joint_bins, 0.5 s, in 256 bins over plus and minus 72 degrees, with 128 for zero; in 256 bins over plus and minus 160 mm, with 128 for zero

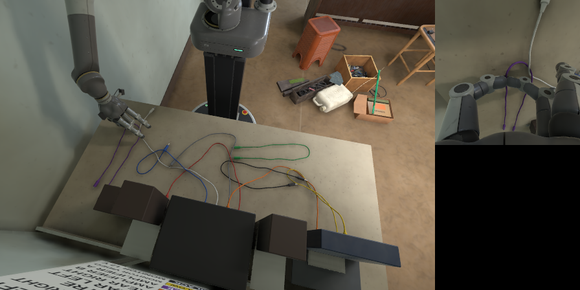R joints 77 65 32 98 -45 36 -121, 426 -378 31, 11 17 -98, 11 98 18, 0, tips 0 -12 159, 30 104 172, 0 6 161, -30 106 172. Torso joints 897. Base. Camera 817 158 863, -42 -10 -90, -22 98 0

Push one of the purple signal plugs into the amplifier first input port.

140 128 128 128 127 132 115 0 128 128 128 128 125 129 128 128 128 128 128 128 128 128 128 128
